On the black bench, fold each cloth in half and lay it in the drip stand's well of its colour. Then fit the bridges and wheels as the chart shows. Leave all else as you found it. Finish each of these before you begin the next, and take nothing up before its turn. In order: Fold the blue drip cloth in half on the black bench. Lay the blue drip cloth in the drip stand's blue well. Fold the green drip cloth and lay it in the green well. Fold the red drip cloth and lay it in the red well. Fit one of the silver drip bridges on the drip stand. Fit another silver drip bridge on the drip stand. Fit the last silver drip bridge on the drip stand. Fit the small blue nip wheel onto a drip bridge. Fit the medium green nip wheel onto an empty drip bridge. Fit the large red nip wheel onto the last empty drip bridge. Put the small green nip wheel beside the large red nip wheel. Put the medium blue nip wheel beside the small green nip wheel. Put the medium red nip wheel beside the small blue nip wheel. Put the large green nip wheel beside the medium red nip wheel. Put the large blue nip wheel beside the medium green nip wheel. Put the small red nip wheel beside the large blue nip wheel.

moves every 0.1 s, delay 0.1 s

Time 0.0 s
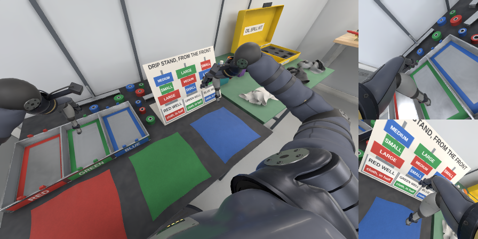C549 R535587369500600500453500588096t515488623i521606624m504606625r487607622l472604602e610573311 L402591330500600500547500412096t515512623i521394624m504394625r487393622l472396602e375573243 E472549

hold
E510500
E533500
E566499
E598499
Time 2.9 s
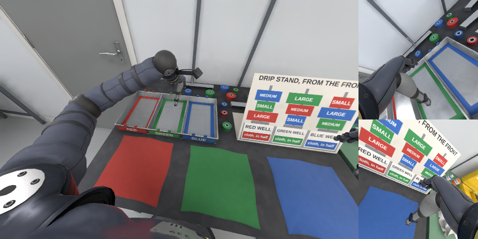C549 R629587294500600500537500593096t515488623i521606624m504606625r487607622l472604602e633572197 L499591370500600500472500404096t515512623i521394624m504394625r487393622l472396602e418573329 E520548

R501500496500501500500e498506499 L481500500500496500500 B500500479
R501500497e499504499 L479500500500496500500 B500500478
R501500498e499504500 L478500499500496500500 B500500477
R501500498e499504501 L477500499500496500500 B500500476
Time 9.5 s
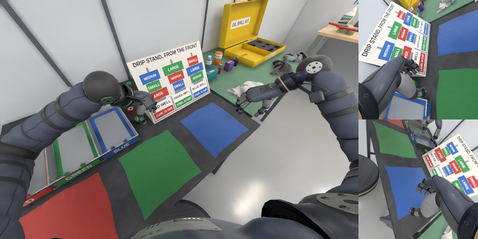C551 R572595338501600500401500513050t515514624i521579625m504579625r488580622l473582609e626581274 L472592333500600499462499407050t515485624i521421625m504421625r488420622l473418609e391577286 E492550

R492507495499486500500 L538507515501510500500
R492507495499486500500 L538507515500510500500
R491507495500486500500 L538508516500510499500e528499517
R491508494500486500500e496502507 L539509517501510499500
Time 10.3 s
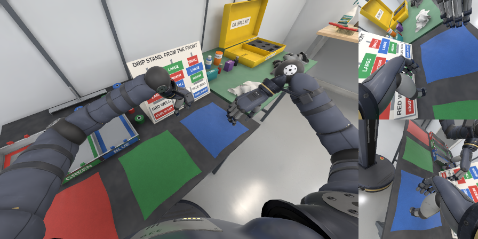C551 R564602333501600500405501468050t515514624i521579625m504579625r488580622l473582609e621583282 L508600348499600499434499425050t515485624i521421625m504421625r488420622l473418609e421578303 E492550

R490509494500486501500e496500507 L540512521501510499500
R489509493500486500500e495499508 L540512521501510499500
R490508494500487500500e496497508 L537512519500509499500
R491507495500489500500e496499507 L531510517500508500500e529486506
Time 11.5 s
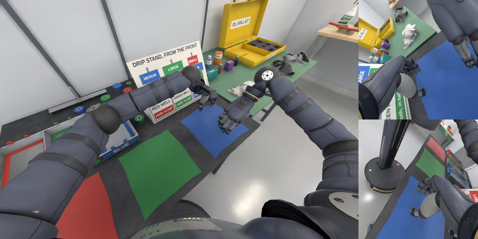C551 R557608329500600500420500441050t515514624i521579625m504579625r488580622l473582609e618583287 L533608362500600500419500441050t515485624i521421625m504421625r488420622l473418609e444570309 E492550

R500511501 L499510502e499500500
R500517501499500501500 L499518503501500499500e496499500
R499521502499500502500 L499521504e496499500
R499521502499500502500 L498521503e497499500
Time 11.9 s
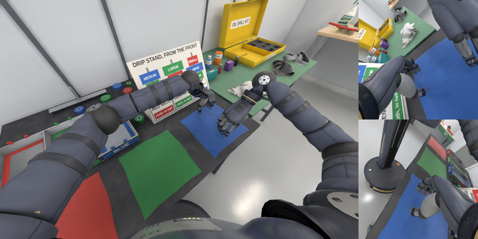C551 R557615330499600499420498441050t515514624i521579625m504579625r488580622l473582609e618585286 L533615363501600501419501441050t515485624i521421625m504421625r488420622l473418609e444570309 E492550

R500518502 L498518503500499499500e499502500
R500514501 L499514503
R499510500 L500510501
R500505500
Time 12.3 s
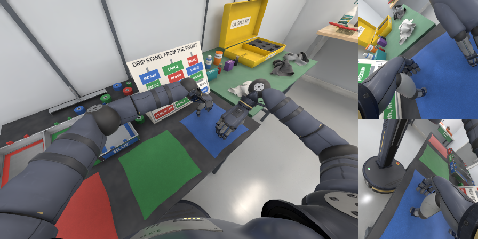C551 R557621330498600498420497441050t515514624i521579625m504579625r488580622l473582609e617587285 L532621364502600501420502441050t515485624i521421625m504421625r488420622l473418609e444572308 E492550

L500501500501500500500
hold
L499500500
hold
R500501500 L500501500
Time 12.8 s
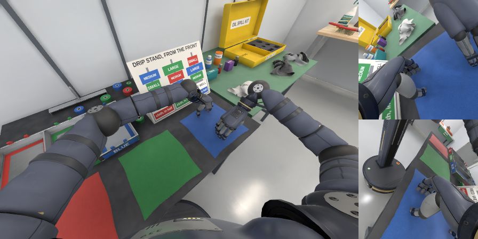C551 R557622330498600498420497441050t515514624i521579625m504579625r488580622l473582609e617587285 L532622364502600502420502441050t515485624i521421625m504421625r488420622l473418609e443572308 E492550

R500502500 L500502500
R499503500
R499502500 L500501500
R500502499500500501500 L500501500
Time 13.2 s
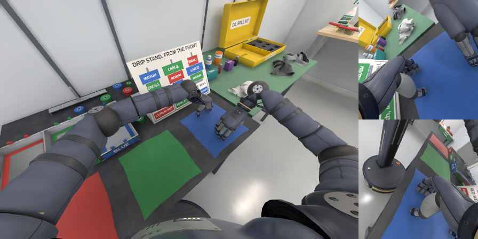C551 R557623330498600498420497441050t515514624i521579625m504579625r488580622l473582609e617588285 L532622364502600502420502441050t515485624i521421625m504421625r488420622l473418609e444572308 E492550

R500503499 L500501499
R500503500 L500501499
R500503500 L499502500
hold
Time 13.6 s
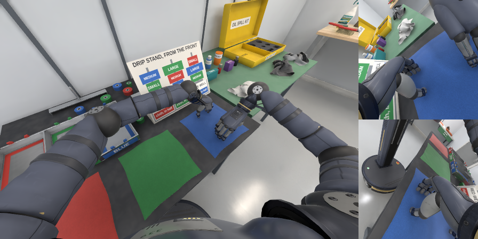C551 R557623330497600499419497441050t515514624i521579625m504579625r488580622l473582609e617588285 L532623364502600502420502441050t515485624i521421625m504421625r488420622l473418609e444573308 E492550

R500503500499500500500 L500502501
hold
L501502500
hold
L500501500
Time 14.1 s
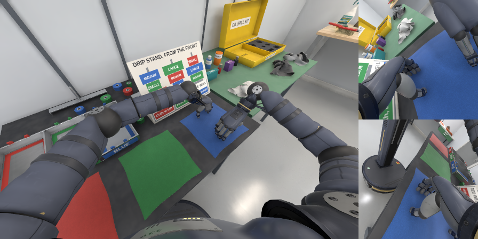C551 R557623330498600498419497441050t515514624i521579625m504579625r488580622l473582609e617588285 L533623364502600502420502441050t515485624i521421625m504421625r488420622l473418609e444573308 E492550

Lt500500501
hold
hold
Rt499500501 L500502500
L500503500t501501500
hold
L500504501
Rt500499500
hold
Lt502501500
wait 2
Rt500505500i500495500m500495500r500495500l500495500 Lt501495500i500505500m500505500r500505500l500505500
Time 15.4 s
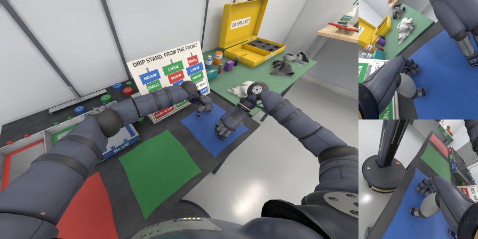C551 R557623330498600499419497441050t515514625i521579625m504579625r488580622l473582609e617588285 L533623364501600501420502441050t515486624i521421625m504421625r488420622l473418609e444573308 E492550

R500503500
Ri500495500m500495500r500495500l500495500 Lt500495500i500505500m500505500r500505500l500505500
Ri500495500m500495500r500495500l500495500 Li500505500m500505500r500505500l500505500
Rt500505500i500495500m500495500r500495500l500495500 Li500505500m500505500r500505500l500505500
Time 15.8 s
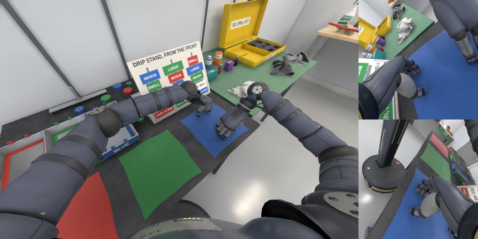C551 R557623330498600499419497441044t515515625i521573625m504573625r488574622l473576609e617588285 L533623364501600501420502441043t514485624i521426625m504427625r488426622l473424609e444573308 E492550

Rt500506500i500495500m500495500r500495500l500495500 Lt501495500i500505500m500505500r500505500l500505500
Ri500495500m500495500r500495500l500495500 Lt501494500i500505500m500505500r500505500l500505500
Rt500507499i500495500m500495500r500495500l500495500 Li500505500m500505500r500505500l500505500
Rt500502499i500495500m500495500r500495500l500495500 Lt501493500i500505500m500505500r500505500l500505500
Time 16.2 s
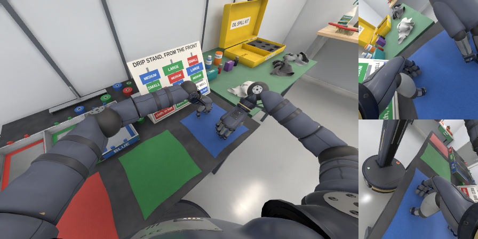C551 R557623330498600499419497441036t515516625i521567626m504567625r488568622l473570609e617588285 L532623364501600501420502440037t514485625i521433626m504433625r488432622l473430609e444573308 E492550

Ri500495500m500495500r500495500l500495500 Li500506500m500505500r500505500l500505500
Ri500495500m500495500r500495500l500495500 Lt501497500i500506500m500505500r500505500l500505500
Ri500494500m500495500r500495500l500495500 Li500506500m500505500r500505500l500505500
Ri500494500m500495500r500495500l500495500 Li500506500m500505500r500505500l500505500
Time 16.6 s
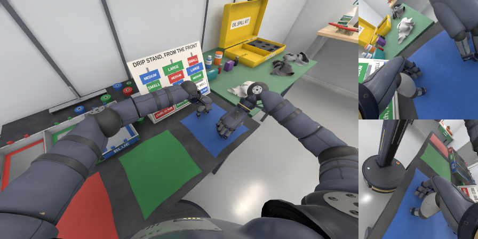C551 R557623330498600498419497441031t515515624i521561626m504561625r488562622l472564609e617588285 L533623364501600501420502440030t515484625i521440626m504439625r488438622l472436609e444573308 E492550

Ri500494500m500495500r500495500l500495500 Li500506500m500505500r500505500l500505500
Ri500494500m500495500r500495500l500495500 Li500506500m500505500r500505500l500505500
Ri500494500m500495500r500494500l500495500 Li500508499m500505500r500505500l500505500
Ri500494499m500495500r500494500l500495500 Li500509499m500505500r500505500l500505500
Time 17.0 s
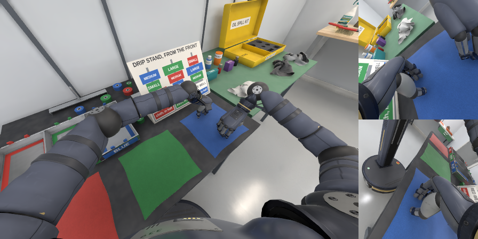C551 R557623330498600498419497441025t515515624i521555626m504555625r488556622l472557609e617588285 L533623365502600502420502440025t515484625i521444627m504445625r488444622l472443609e444573308 E492550

R500503500i500493499m500495500r500494500l500495500 Li500504499m500505500r500505500l500505500
Ri500493498m500495500r500494500l500495500 Lm500505500r500506500l500505500
R500504500i500496499m500495500r500495500l500495500 Lm500505500r500506500l501505500
Rt501514499m500498499 Lt501486499i500505499m500501499
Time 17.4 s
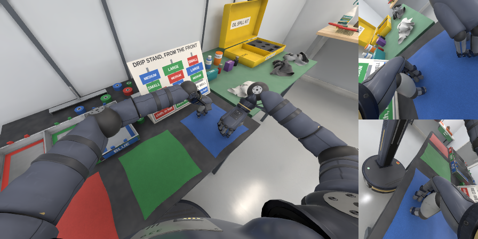C551 R557624330498600498419497441018t515515624i521547624m504550626r487548622l472551609e617588285 L533623364502600502420502441019t515483625i521448626m504451626r487451622l472449609e444573308 E492550

Rt502527495i499492497m500495497 Lt502473494i499513495m500504497
Rt503540489i498486493m501492495l501499500 Lt504460488i498519492m501508495l500501500
Rt504538487i498484492m501491496 Lt504461486i497518491m501509496
Rt503527489m501492497 Lt503474489i498513493
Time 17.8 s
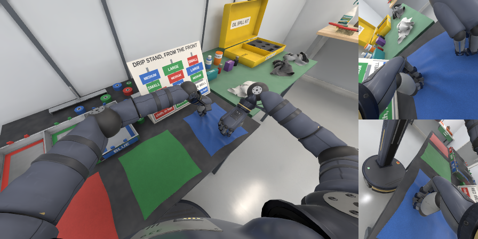C551 R557624330498600498419497441000t515536621i521543623m505543622r488547622l472549609e617588284 L532624364501600501420502441000t514463622i521457623m505456623r488453622l472451609e444573308 E492550

R500500500500500500500t501498502i500501500m499505502 L500500500500500500500t504475489m500506497
Rt502510498i500495497m499501500 L500500500m499506497
Rt504523492i499488494m501497499 Lt505475489
Rt504529488i498484492m501493497 Lt505475489i498515492
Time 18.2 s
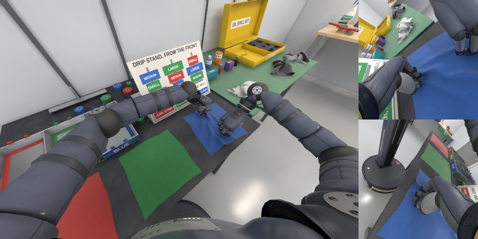C551 R557624330498600498419497441000t515538622i522545624m504545623r488547622l473549609e617588284 L532624364501600501420502441000t514461621i521456624m504457623r488453622l472451609e444573308 E492550

Rt504527488
hold
Ri498483491
Rt506525488
R500495500 L500495500
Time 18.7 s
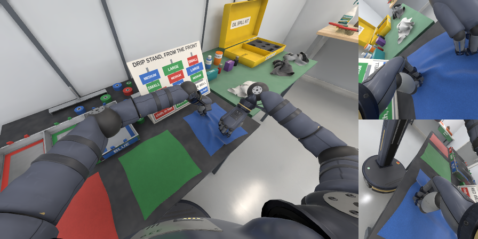C551 R557624330498600498419497441000t513541622i521546624m503544624r488547622l473549609e617588284 L532624364501600501420502441000t514461622i521455624m504456623r488453622l472451609e444573308 E492550

R500488500 L500488500e497490502
R500488500 L500489500e499489503
Rt505524488 L500495500
hold
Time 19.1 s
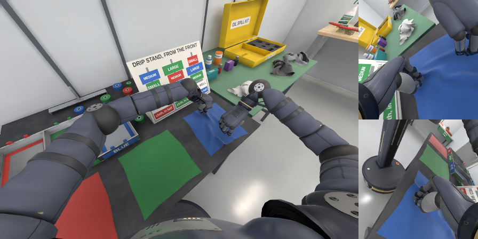C551 R557620330497600498419497441000t513542622i521546624m503544624r488547622l473549609e618587285 L532620364501600501420502441000t514460622i521454624m504456623r488453622l472451609e443570309 E492550

Rt505520491i498489494m502499498r500504500l500504500 Lt504480491i499511494m501501498r500496500l500496500
Rt503513494i499493496m501501498r500503499 Lt503487495i500506497m500499499
R499500500t502503499i499501500m500508502r499509502l498508501 Lt502496499i501497501m499491502r499491502l498491501
Rt500478505i499527506m498532506r498532505l496525502 Lt500521504i503471505m498467506r498468505l496473502
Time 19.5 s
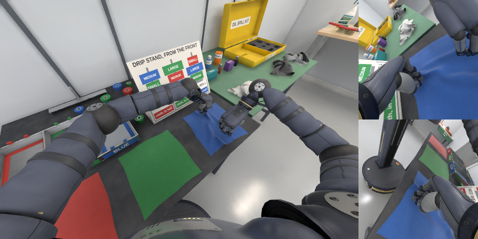C551 R557620330497600498419497441000t514543621i524547624m504548624r488550621l473552609e617587285 L533620364501600501420502441000t514460622i521452625m504454624r488450622l472448609e443570309 E492550

R498500499500501500500t498449503i500551501m498549504r498546503l498545496 L501500500500501500500t499543504i502449502m497447504r498454502l496457497
R498500499t500449502i501548500m500546501r501544499 L502500501t500550501i501448498m501449499r499454498l500461495
R498500499501501499500t501465497i499532496m502527497r502527496l502525493 L502500501500501500500i499467495m502468496r502472496l504473491
R498500500t501484496i499516496m502516496r502513497l503513494 L502500501t501518496i498485496r502486496l503488494
